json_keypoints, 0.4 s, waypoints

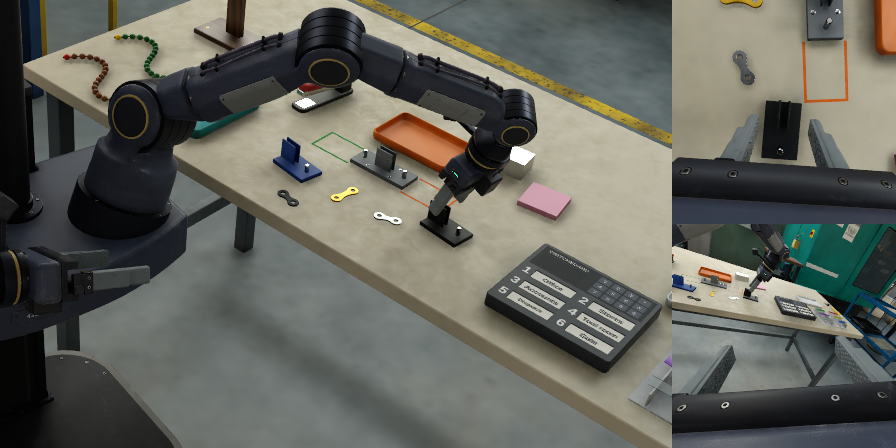R 425 -82 236, 17 97 -18, 90 -7 44, 110. L 378 586 59, -37 -3 -93, -7 100 0, 54. Camera 1338 -636 1111, -57 57 -59, 64 76 12
{"right": {"points": [405.0, -197.8, 257.5, 366.5, -76.9, 207.2, 483.1, -86.1, 264.0]}, "left": {"points": [423.2, 589.2, 170.2, 375.7, 622.5, 58.8, 381.0, 548.7, 59.1]}}

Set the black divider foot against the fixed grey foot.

{"right": {"points": [405.1, -197.8, 257.3, 366.8, -76.8, 207.1, 483.3, -86.1, 264.0]}, "left": {"points": [416.4, 587.7, 145.9, 369.8, 612.2, 34.6, 373.4, 556.3, 34.8]}}
